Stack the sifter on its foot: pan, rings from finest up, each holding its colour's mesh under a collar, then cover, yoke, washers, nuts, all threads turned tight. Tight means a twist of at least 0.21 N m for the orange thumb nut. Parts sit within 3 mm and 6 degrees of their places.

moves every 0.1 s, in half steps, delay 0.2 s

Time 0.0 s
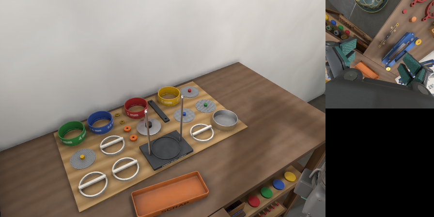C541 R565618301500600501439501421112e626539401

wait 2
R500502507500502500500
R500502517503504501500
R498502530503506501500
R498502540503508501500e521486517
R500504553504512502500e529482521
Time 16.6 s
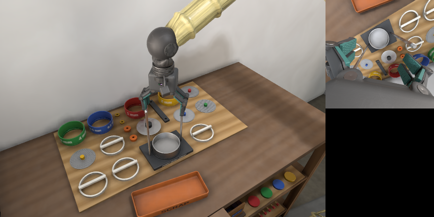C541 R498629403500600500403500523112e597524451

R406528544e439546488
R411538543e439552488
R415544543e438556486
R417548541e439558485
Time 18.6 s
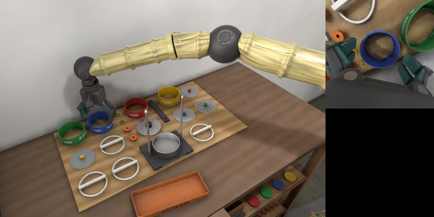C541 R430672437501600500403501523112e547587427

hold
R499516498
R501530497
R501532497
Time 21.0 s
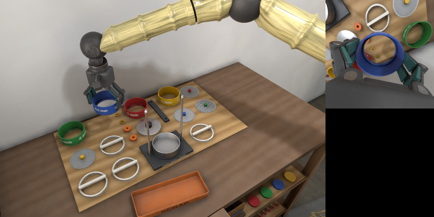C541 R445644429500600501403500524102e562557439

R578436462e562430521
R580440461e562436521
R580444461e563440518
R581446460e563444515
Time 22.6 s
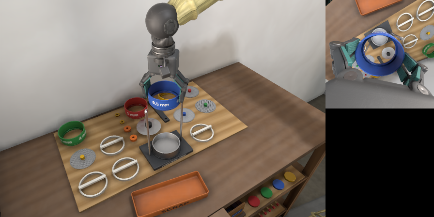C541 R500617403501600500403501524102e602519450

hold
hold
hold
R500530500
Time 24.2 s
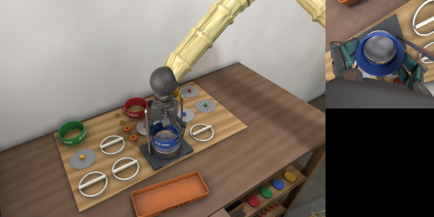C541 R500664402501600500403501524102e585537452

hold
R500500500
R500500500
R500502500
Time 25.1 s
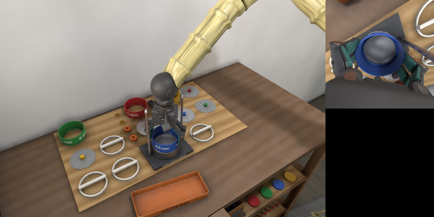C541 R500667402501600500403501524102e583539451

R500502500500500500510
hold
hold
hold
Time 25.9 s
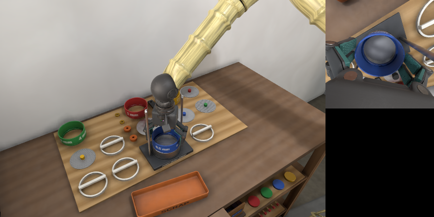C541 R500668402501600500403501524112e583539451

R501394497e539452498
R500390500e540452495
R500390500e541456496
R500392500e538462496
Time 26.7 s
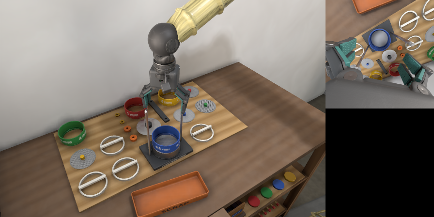C541 R500627403500600500403500524112e600522451

R537504591502506499475
R538538592502506499500
R536552586500506500477
R533564581500506500500
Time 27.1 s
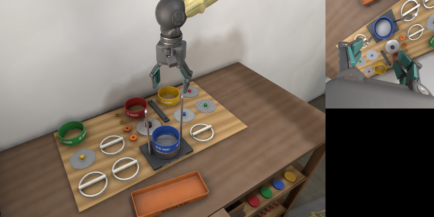C541 R506617418501600500404501529081e612521458

R531572575502506499478
R529580568502506499500e517532529
R526584560500506500490e513532527
R522588555500506500500e506538527
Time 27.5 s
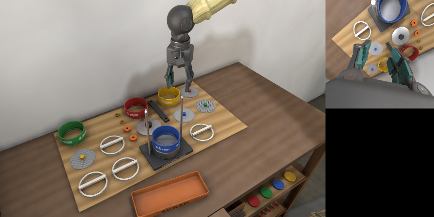C541 R514631436501600500406501533046e620528468

R520592547502506499500
R513592534503506501500
R510586522501506502500
R507566510
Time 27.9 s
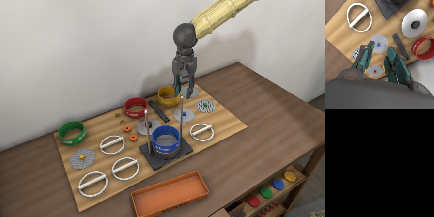C541 R519650448501600500407501537037e622537474

R503546505500502500500
R500524500
R499508498
hold
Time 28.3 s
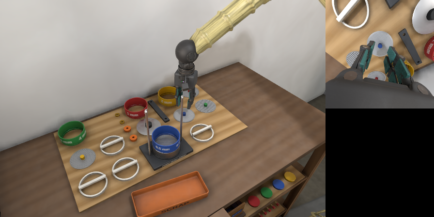C541 R521666451501600500408501540037e619543477

hold
hold
R499520498
R499540496
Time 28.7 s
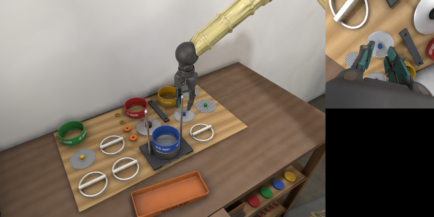C541 R521667451501600500408501540037e618544477

R499548498
R498544501
R502534499
R501520497
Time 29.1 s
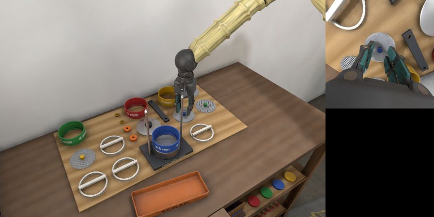C541 R520675451501600500408501540037e615547477

R499510498
R500506500
hold
hold
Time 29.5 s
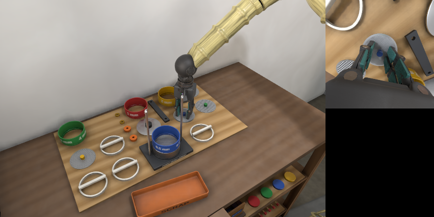C541 R520679451501600500408501540037e613549477

R502500499500500500464
hold
hold
hold
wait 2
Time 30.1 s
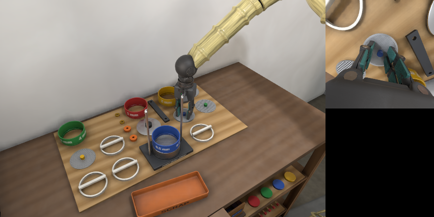C541 R521680451501600500408501540037e613550477

hold
hold
R499482498
R499450498
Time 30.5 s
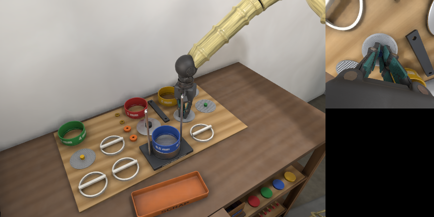C541 R521680451501600500408501540011e613550477

R500420500e529458493
R501400497e535452491
R496394491
R493394483
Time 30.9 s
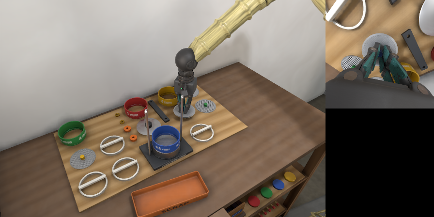C541 R520670451501600500408501540011e617545477

R488398472
R483402461
R478406450
R475410442
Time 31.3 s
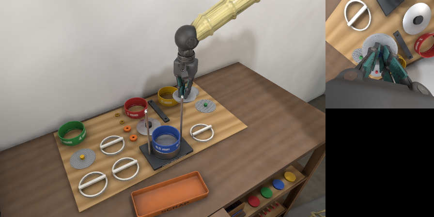C541 R519647448500600500408500540011e623535474

R474418436e483456461
R470422431
R469428425
R468434420
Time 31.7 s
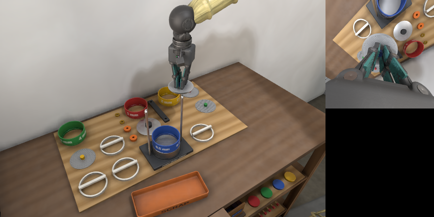C541 R514628436501600500408501540011e621526467

R466444417
R462454412
R465478413e452478450
R469508422e451488456
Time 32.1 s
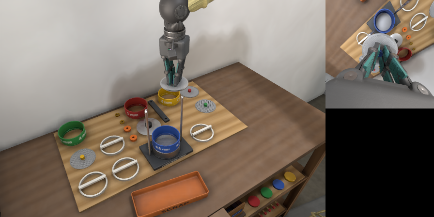C541 R507614419501600500408501540011e614519457

R478532445
R488540475
R498532494
R503516501
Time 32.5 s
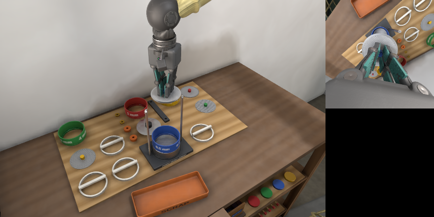C541 R500615402501600501408501540011e602517448

hold
hold
hold
hold
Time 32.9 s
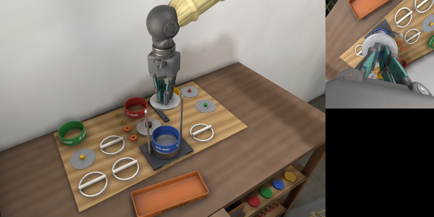C541 R500618402501600500408501540011e602518448

R500500500
R499514498
R498538501
R498562501
R500580500
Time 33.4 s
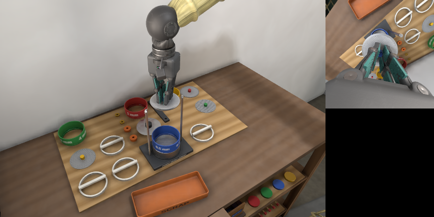C541 R500619402501600500408501540011e602518448

R502588499e469526501
R501592497e467526498
R499586498
R500580500
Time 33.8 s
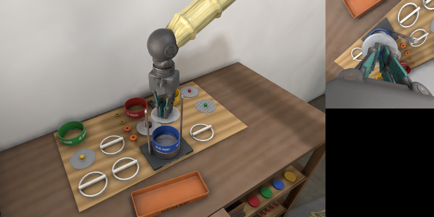C541 R500636403501600500408501540011e596524449

R503566501
R502548499
R501532497
R499518498
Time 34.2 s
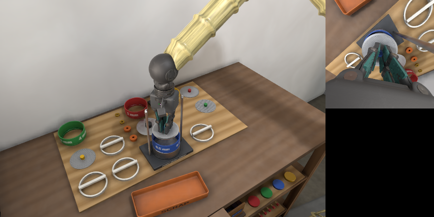C541 R500653403501600500408501540011e589530450

R500510500
hold
R502502499
R500502500
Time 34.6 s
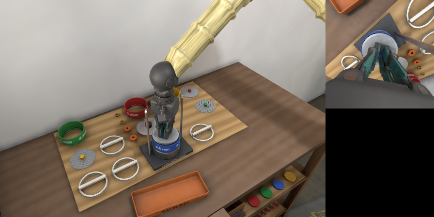C541 R500658402501600500408501540011e587533450

R500502500
R500502500
hold
R502502499
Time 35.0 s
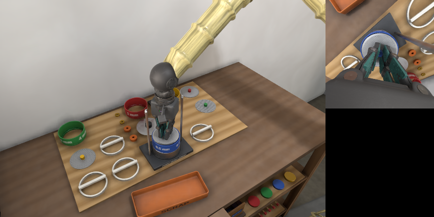C541 R500659402501600500408501540011e587533450

R502504499
R500502500
hold
hold
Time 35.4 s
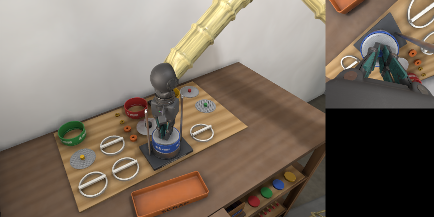C541 R500659402501600500408501540011e587533450

hold
R499514498
R499530498
R500534500
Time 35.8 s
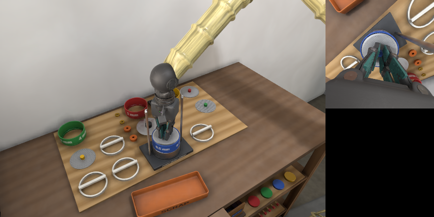C541 R500660402501600500408501540011e587533450

R500528500e487508495
R502518499
R501510497
hold
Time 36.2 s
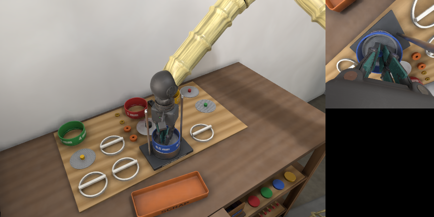C541 R500666402501600500408501540011e584536450

R500502500
hold
hold
R500500500500500500525
hold
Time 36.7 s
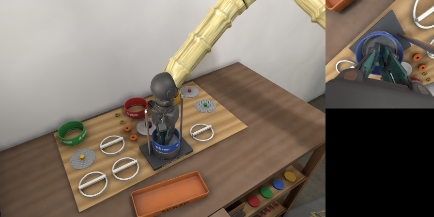C541 R500667402501600500408501540011e583536449

hold
hold
R500482500
R500452500
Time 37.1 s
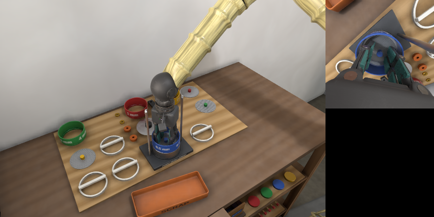C541 R500667402501600500408501540036e583536449

R500422500
R502404499
R499396498e541454496
R499394498e540454492
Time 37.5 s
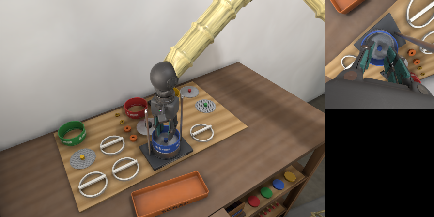C541 R500655402501600500408501540036e587532450

R502392499502504499500
R507394503502512499500
R521400513500520500500
R540412524500524500500
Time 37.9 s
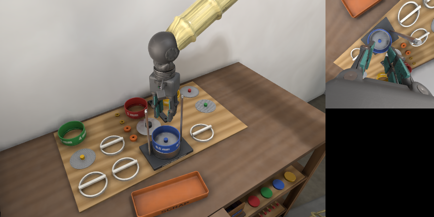C541 R500632402501600501409500542036e596523449

R563436537499526498500e579460514
R581468545499526498500
R584502550500526500497
R584530550500528500500
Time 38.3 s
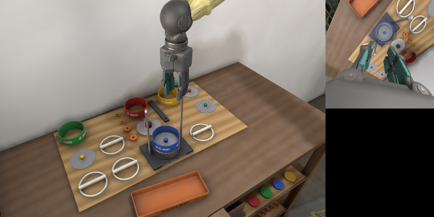C541 R511616409501600500419500558036e611513450

R577552547501528497500
R567570539501526497500
R553584529501526497500e516508513
R542592523500526500500e496508505
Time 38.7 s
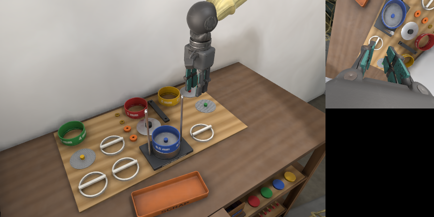C541 R528623419500600500432500573033e627512457

R527598515500522500500
R514602507502518499500
R506602501502512499500
R502596499
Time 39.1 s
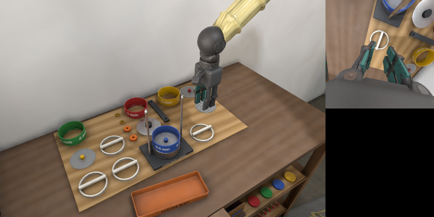C541 R536644423501600500446501584033e627515460

R502578499
R500556500
R499534498e475510495
R499516498e487502495
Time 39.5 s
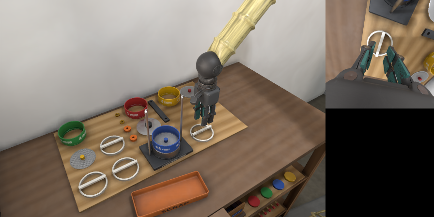C541 R537663423502600500449500586033e615521460

hold
hold
hold
R500500500
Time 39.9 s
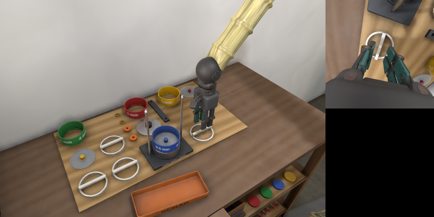C541 R537666423501600501449500586033e612522459

R502512499
R502536499
R500548500
R498542501
